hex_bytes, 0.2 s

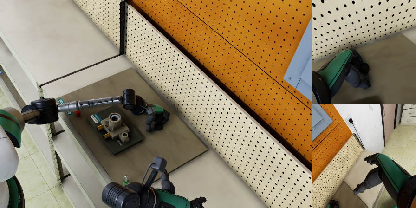R 136 827 472, 29 56 78, 82 28 -51, 96, tips 15 -12 123, 21 106 124, 4 106 125, -13 107 122, -28 104 102. L 118 1251 992, 22 94 -26, -74 0 -67, 30, tips 16 -16 107, 16 -78 107, 6 -44 74, -10 -40 66, -21 -39 60. Base. Camera 1261, 6 74 67, 100 -8 0

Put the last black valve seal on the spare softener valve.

8008008008008008000008008008008008008008008008008008008008008008007FE7FE7EF800800800B0A800800800800800800800800800800800800800800800800800800
